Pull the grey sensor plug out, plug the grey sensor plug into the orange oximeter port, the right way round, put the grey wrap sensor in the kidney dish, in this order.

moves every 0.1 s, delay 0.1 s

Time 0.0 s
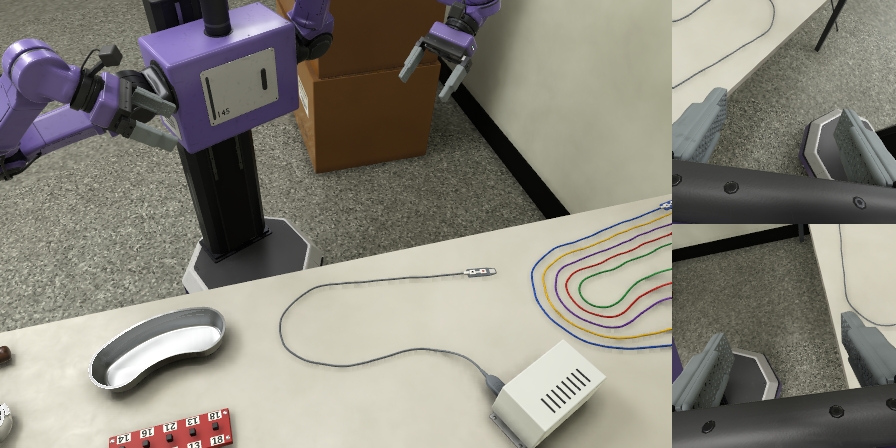C547 R432629438576562519525499403094e334654450 L550638484446565446428497569094e500588536

hold
B500500503
B500500513
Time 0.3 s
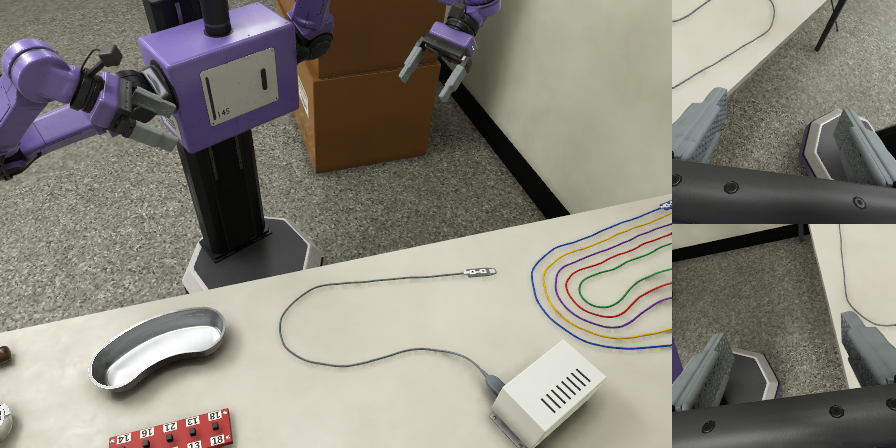C547 R432629438576562519525499403094e334654450 L550638484446565446428497569094e500588536

B500500526
L501500501 B500500540
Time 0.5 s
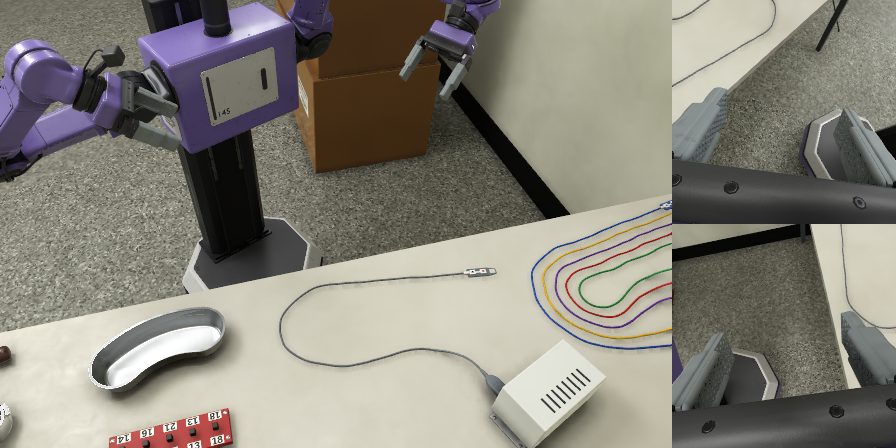C547 R434629438576562521527499404094e336654449 L551638487448565445426497567094e500588537

R502500501 L502500502 B500500551
R502500501 B500500561
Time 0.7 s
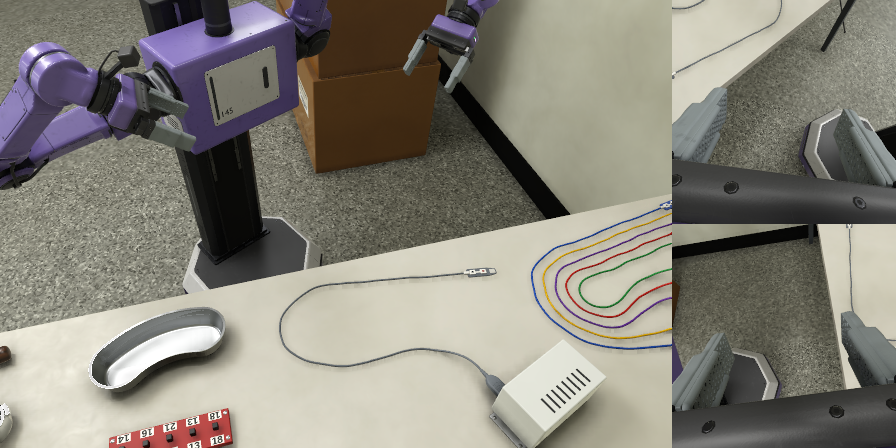C547 R441629439574562526533499406094e341654444 L555638494451565442422497563094e501588541

B500500568
L500500501 B500500575
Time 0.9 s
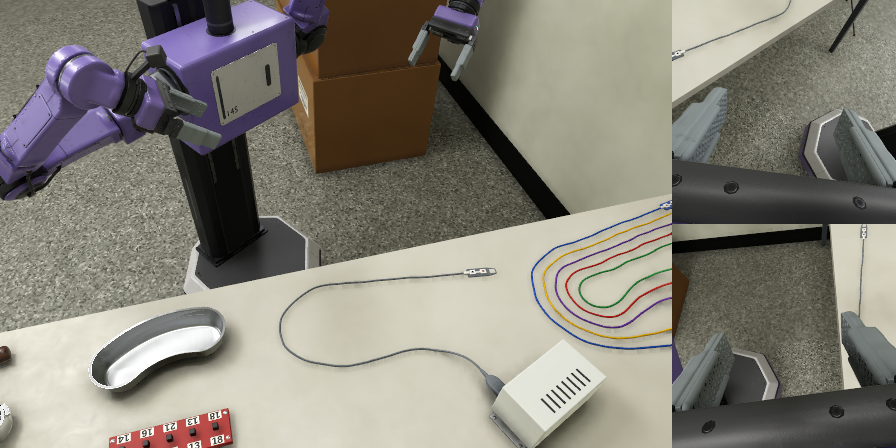C547 R451629441572562532542499409094e350654437 L560638506456565438417497556094e501588547

B500500579
B500500581
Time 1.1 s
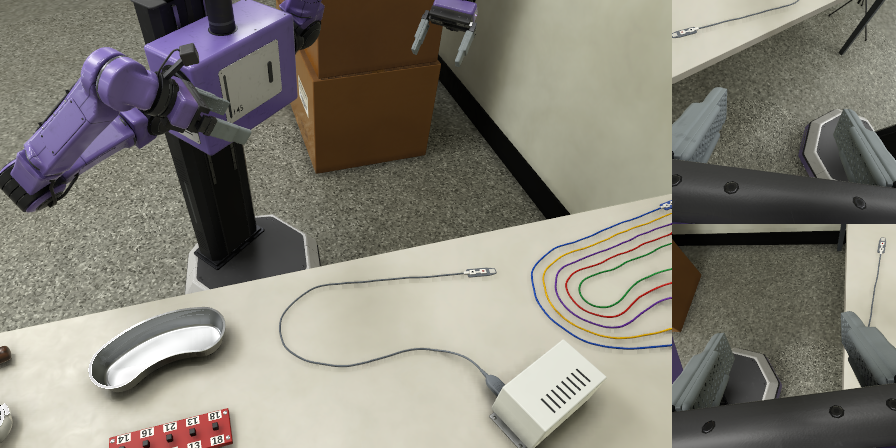C547 R463629444568562540551499414094e362654429 L563638521464565434411497546094e501588555

L500500501 B500500580
B500500577
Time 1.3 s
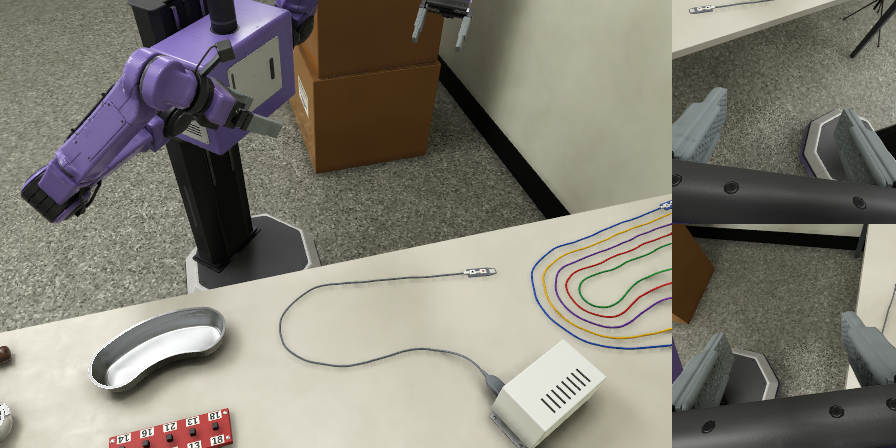C547 R475629448563562548561499421094e376654422 L565638537472565430407497535094e499588563

B500500571
B500500564
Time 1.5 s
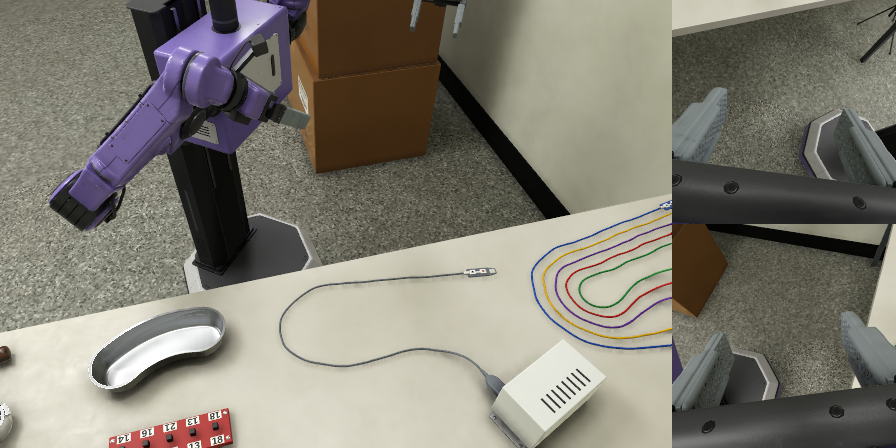C547 R485629454557562554569499428094e391654417 L566638552479565427403497525094e497588571

B500500555
B500500544
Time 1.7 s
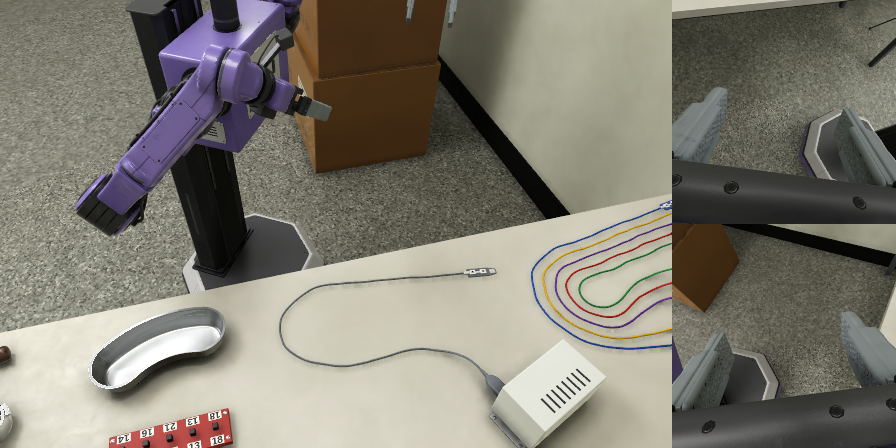C547 R493629459552562559576499434094e403654414 L565638564486565425401497516094e494588577

L500500499 B500500531
L500500498 B500500518
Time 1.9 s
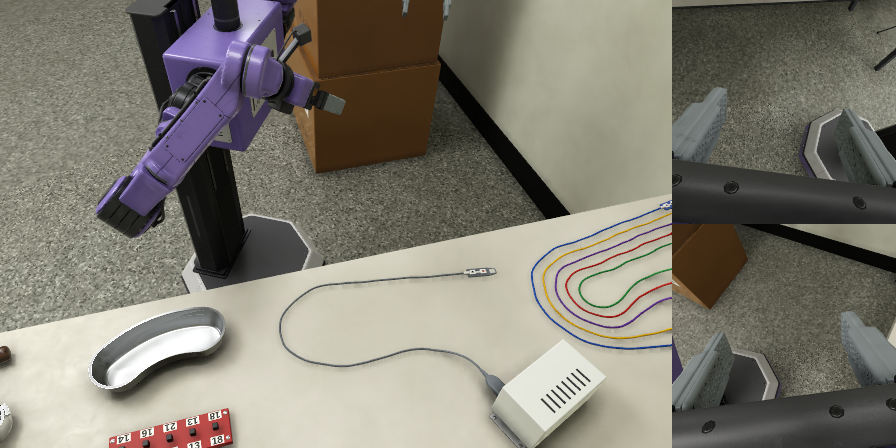C547 R498629463548562562579499439094e412654412 L563638572491565425401497510094e492588582

R499500499 B502500505
R499500498 L500499498 B509500489
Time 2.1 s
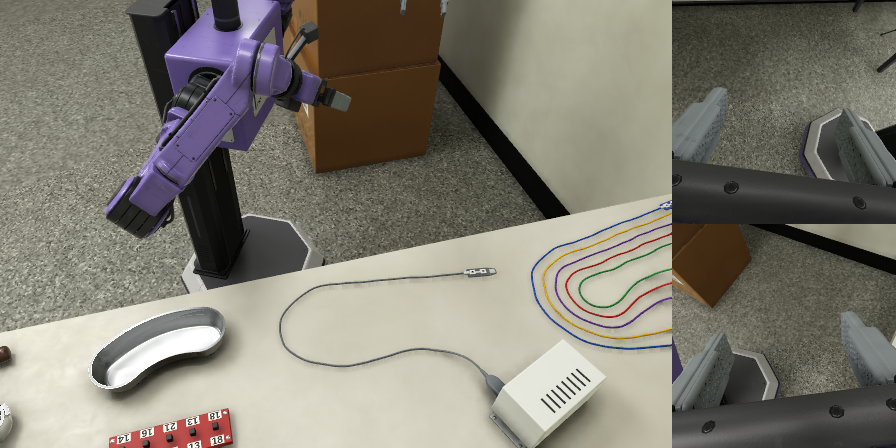C547 R500629465547562563581499441094e416654412 L563638575492565424400497508094e491588584

B521500472
L502501497 B533499456
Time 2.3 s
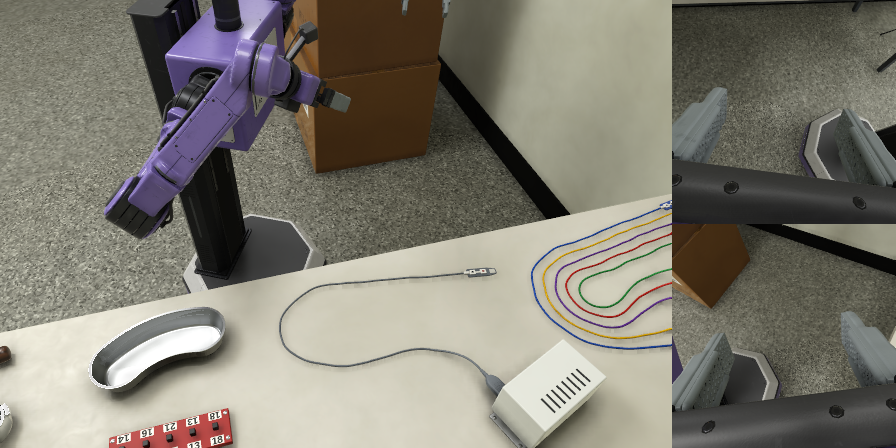C547 R500629463548562562579499439094e417654412 L565638572491565425401498510094e493588583

R503501497 B543498443
L503502496 B551497433
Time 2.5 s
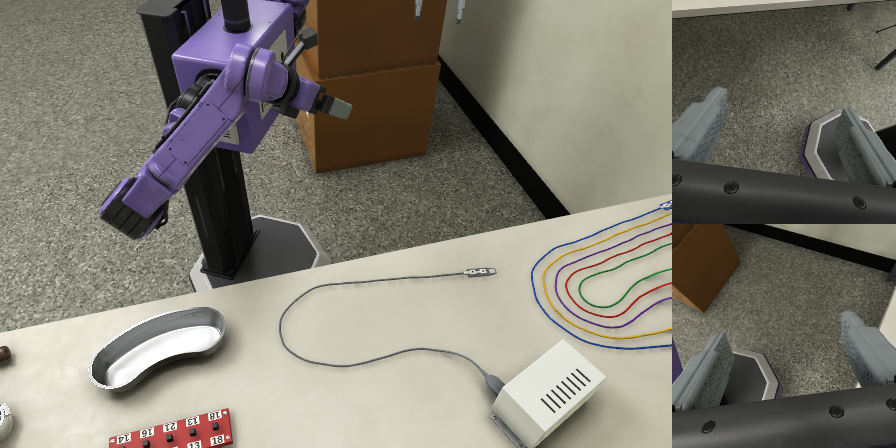C547 R501629456552562558575499434094e415654411 L574638560486565425401498517094e501588578

B556496428
B558496426
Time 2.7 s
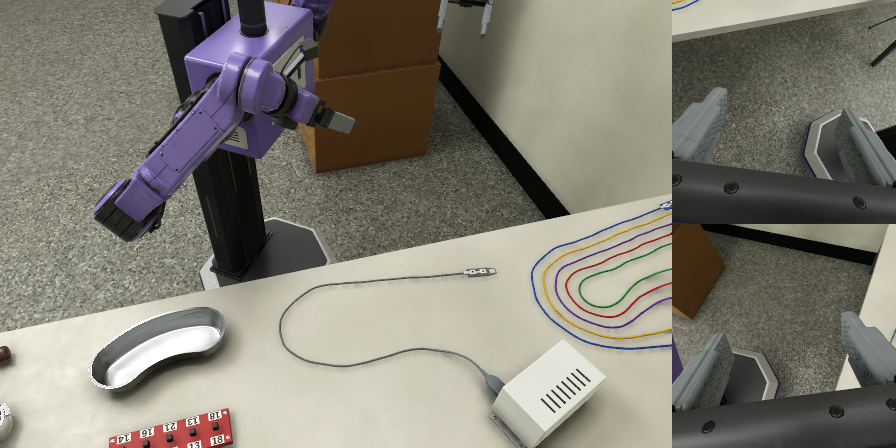C547 R503629446558562553568499427094e412654410 L585638542478565427404497527094e513588568

L500500499 B557496428
B553497434
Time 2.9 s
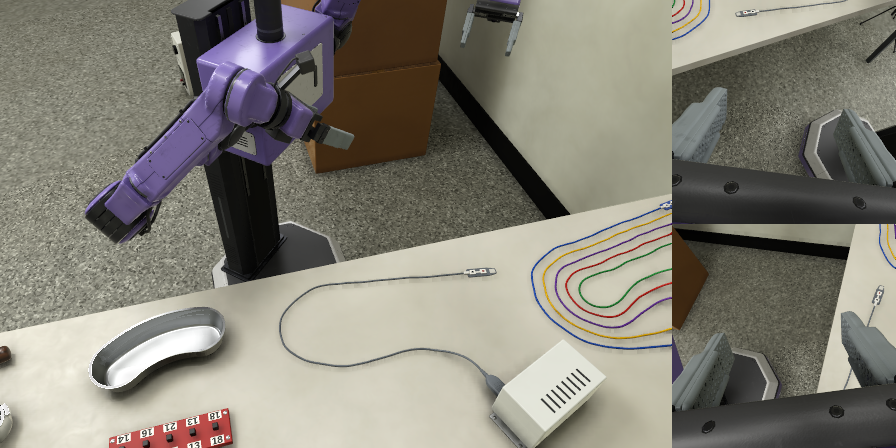C547 R503629435563562547560499420094e409654409 L595638522470565430407497537094e526588555

B546497442
B536498454
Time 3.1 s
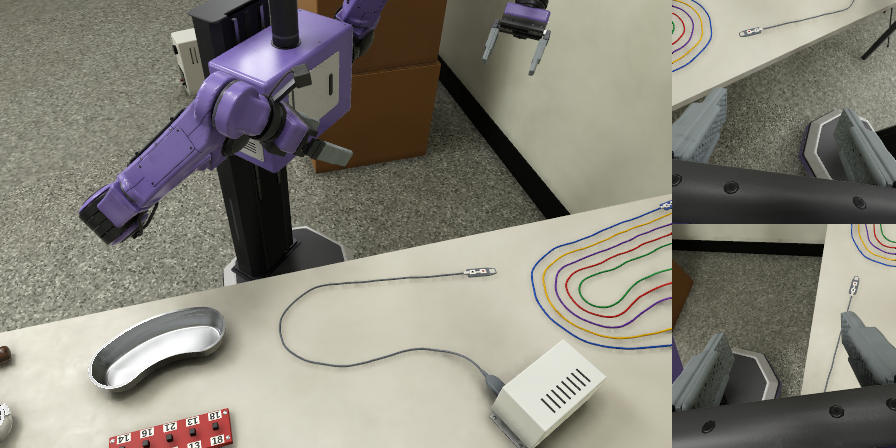C547 R503629425567562541552499415094e406654409 L603638503464565433411497545094e537588542

R498499502 B525499469
L498498504 B512500487
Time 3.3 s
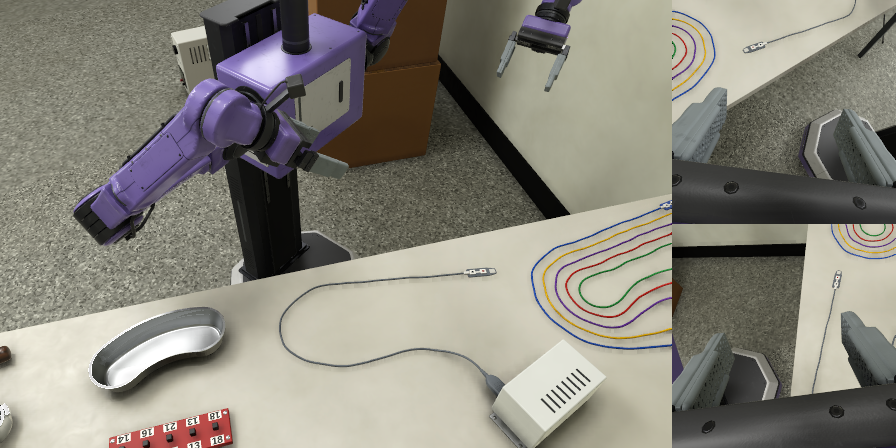C547 R502630419570562536546500411094e404654409 L607638490460565436414497551094e545588532

R500499504
hold
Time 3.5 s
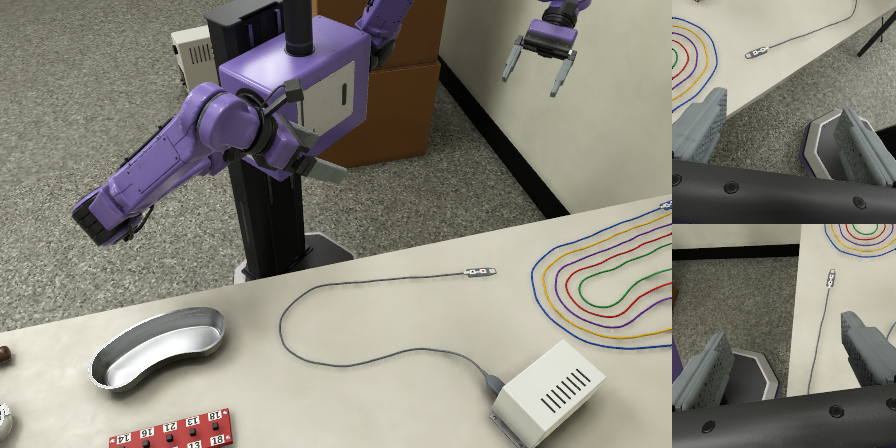C547 R502630417570562535545500411094e403654409 L608638487459565437415497552094e547588528

hold
hold
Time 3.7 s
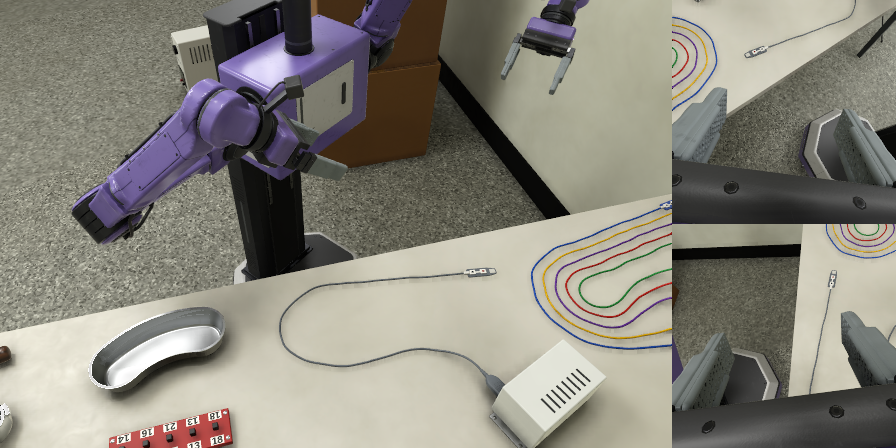C547 R501629419570562535545499411094e404654408 L607638489459565436415498552094e547588529

hold
hold
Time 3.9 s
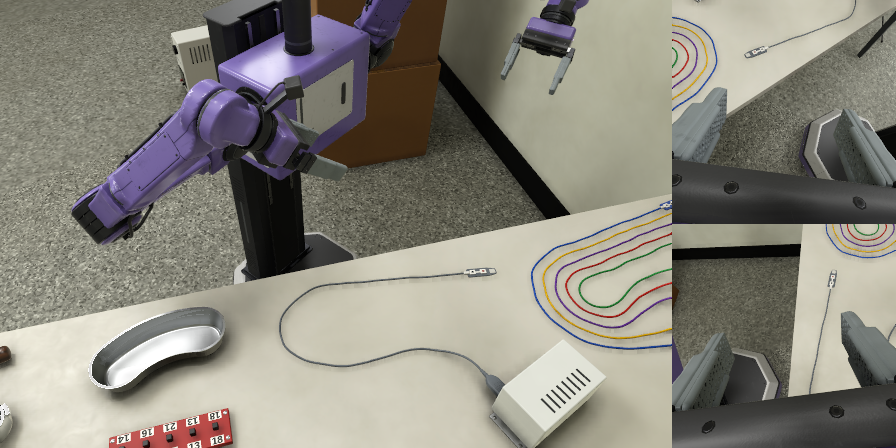C547 R502629418570562535545499411094e404654409 L607638488459565436415497552094e547588529

hold
R514513490500508502496
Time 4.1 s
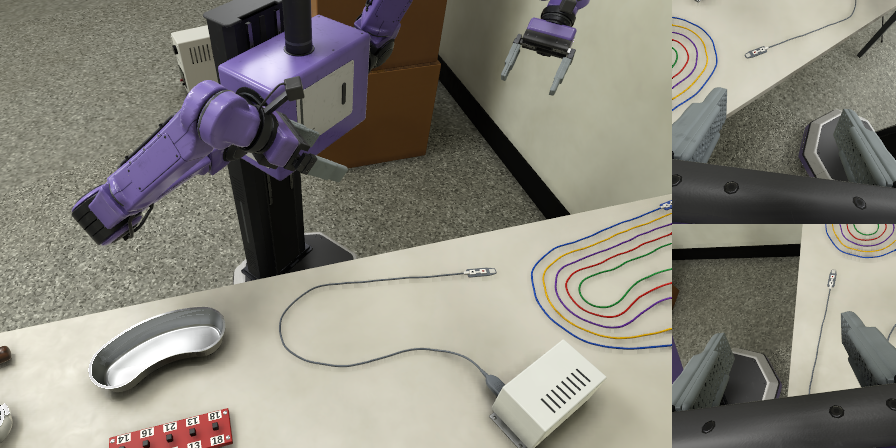C547 R502629418570562535545499411094e404654409 L607638488459565436415497552094e547588529

R529527477501516503491
R540537468501522505500
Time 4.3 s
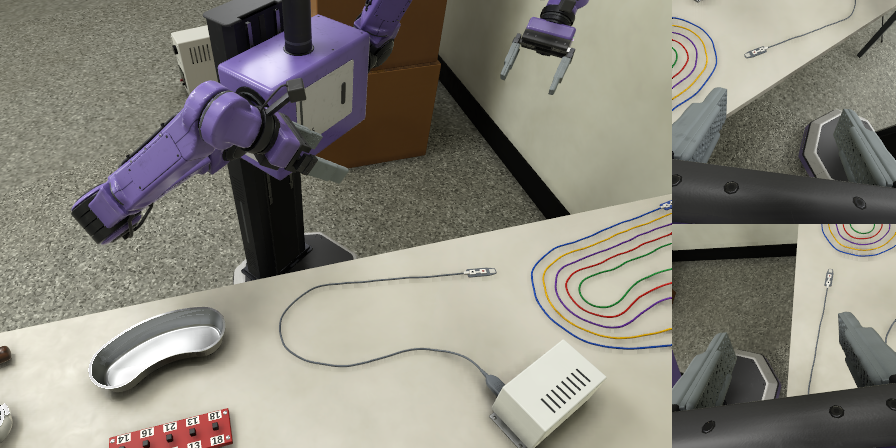C547 R504632417571563532541500409085e404654409 L607638488459565436415498552094e547588529

R542538467501523505496
R541538467501523505500
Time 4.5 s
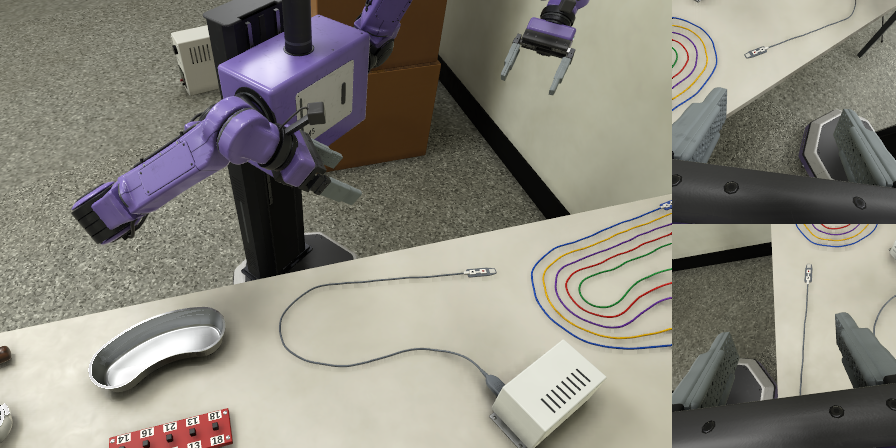C547 R511638410573565523528502404081e404653408 L607638488459565436415497552094e547588529

R540538467501523504495
R540538467501523504500
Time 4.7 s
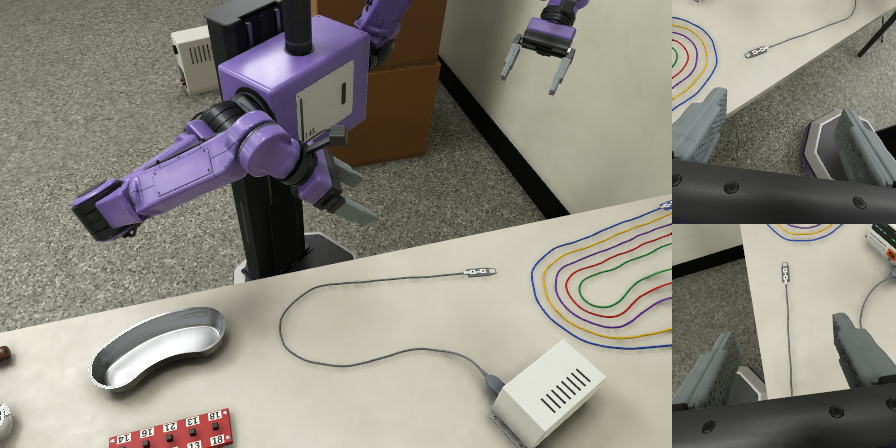C547 R519645405573567513515504401076e405650407 L607638488459565436415497552094e547588529

R540538467501524504496
R540539467500524504500e525474488
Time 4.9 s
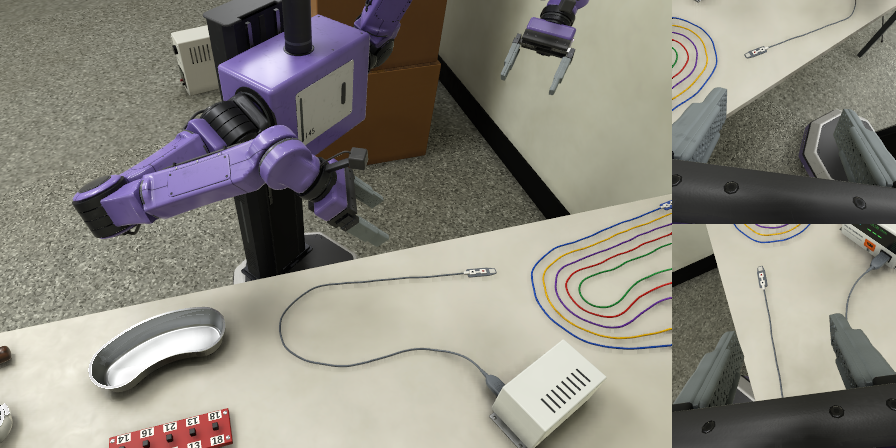C547 R526652399572569504500505400072e408646405 L607638488459565436415498552094e547588529

R540538467500524504496e531473487
R539538468501523504500
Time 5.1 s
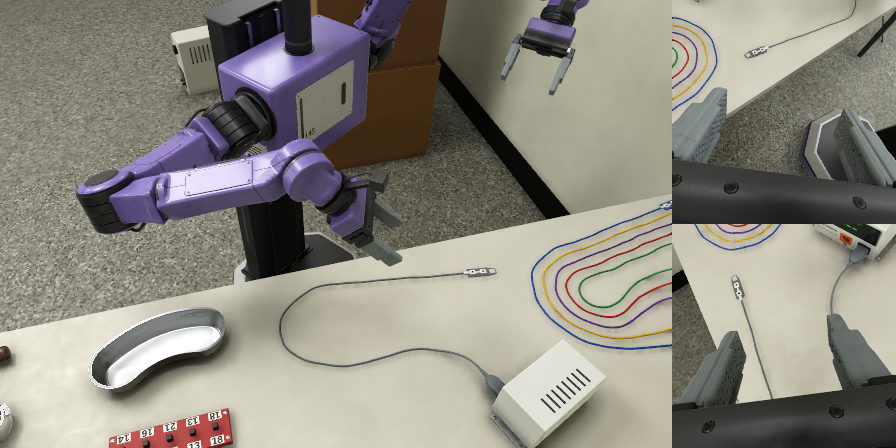C547 R533659393570571494486505401068e412641403 L607638488459565436415497552094e547588529

R539538468501523504495
R539538468501523504500
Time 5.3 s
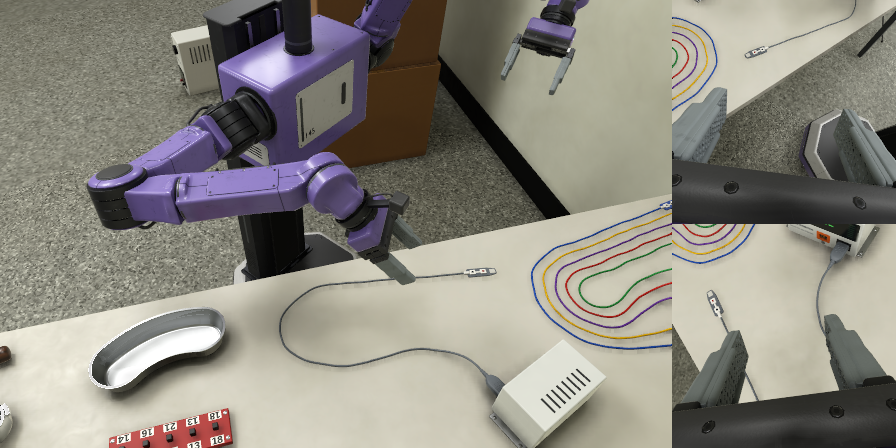C547 R540666387566573485472506404063e418636401 L607638488459565436415498552094e547588529

R539538467500524505496
R538538468500524505500
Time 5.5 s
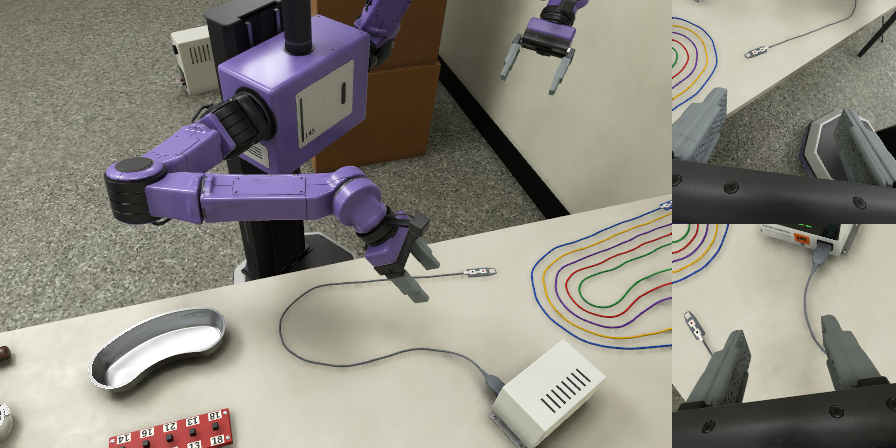C547 R547673381561576477458506409059e427631399 L607638488459565436415498552094e547588529

R538538468500524505495e565485498
R538538469500523504500
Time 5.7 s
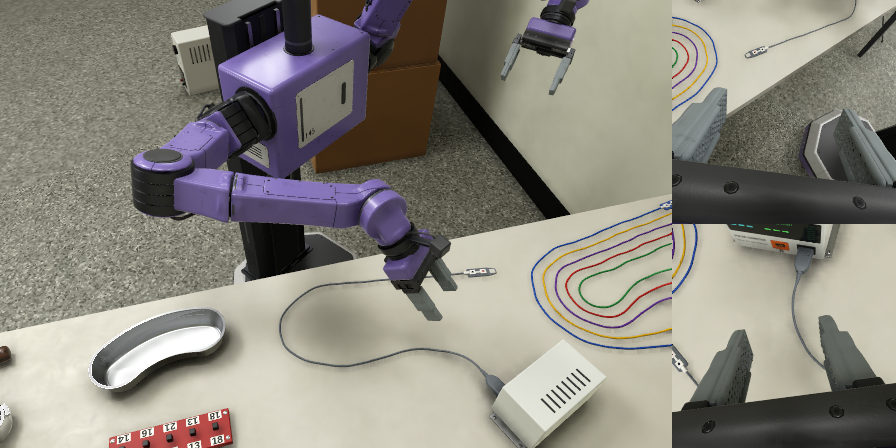C547 R554680375554578469445504416054e438626398 L607638488459565436415498552094e547588529

R537538468501523504496
R537537468501523504500
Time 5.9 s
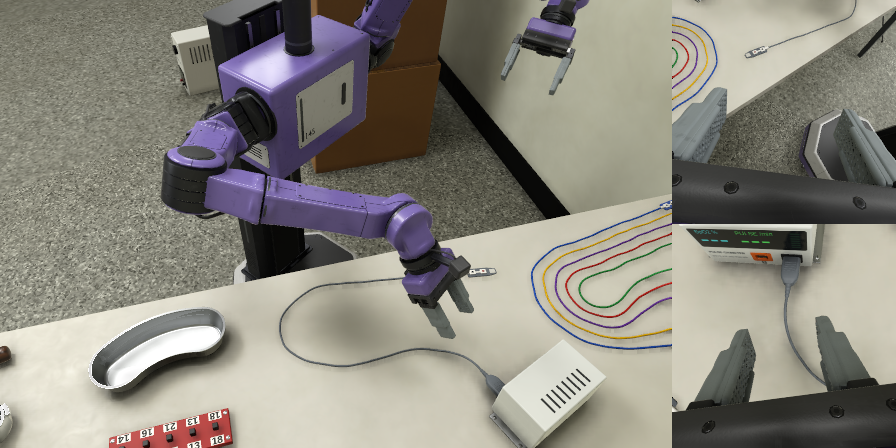C547 R560687370547580462434503425050e450624398 L607638488459565436415497552094e547588529

R535535471501522504500
R525524481500515503500
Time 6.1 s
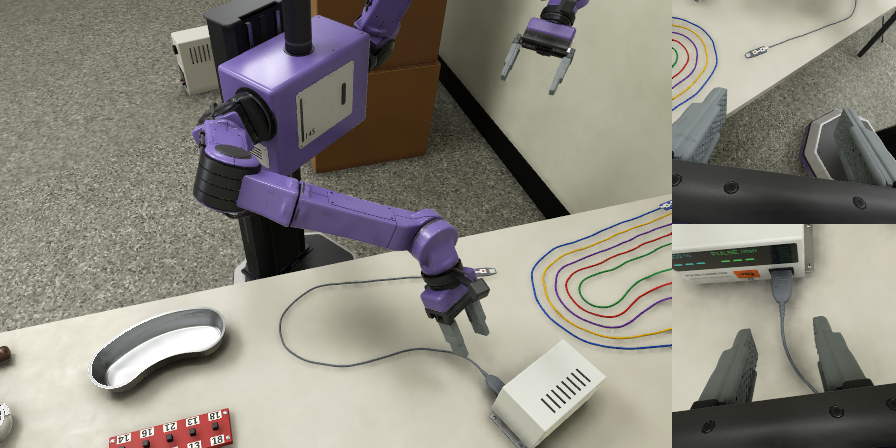C547 R567693364539581457424502435050e462625399 L607638488459565436415498552094e547588529

R513511491499508501500
hold
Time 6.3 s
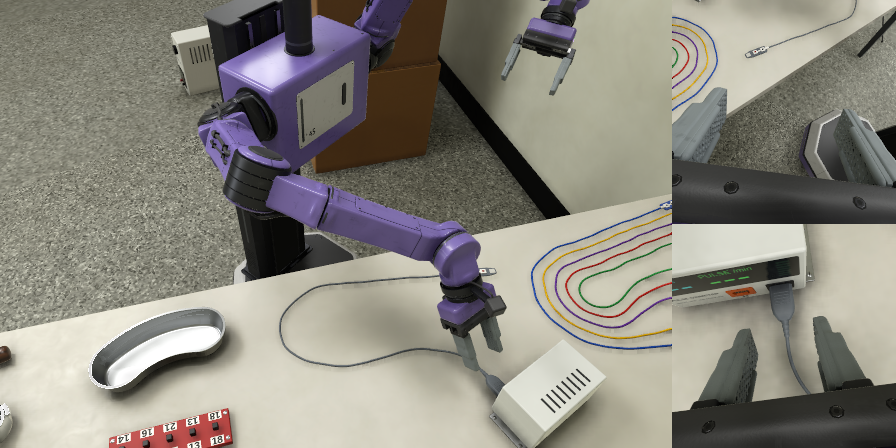C547 R571698360533582454419500442050e473627401 L608638488459565436415497552094e547588529

R499499500
hold
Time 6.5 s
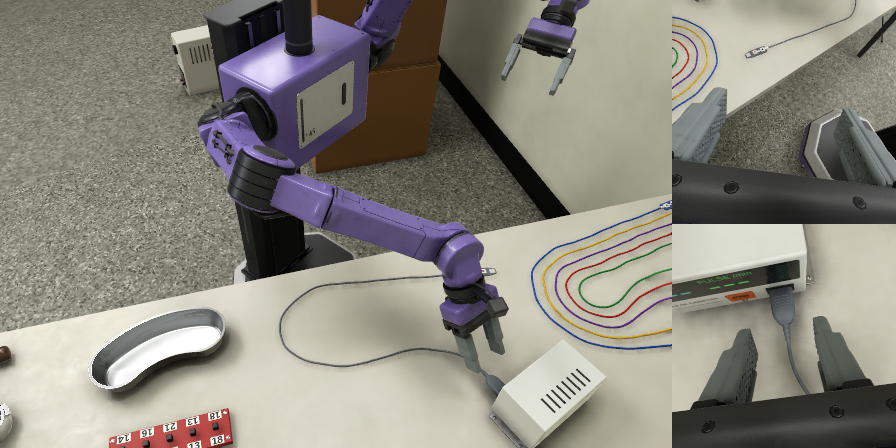C547 R572698360533582453418500443050e475627402 L607638488459565436415497552094e547588529

R501502499500500500495
R505510494
